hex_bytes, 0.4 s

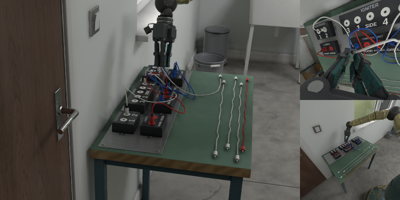R 60 608 1750, -5 93 -37, 64 31 70, 11. Camera 802, 1 40 92, 100 -2 0

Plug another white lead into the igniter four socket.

B93975705627AE5444FFF
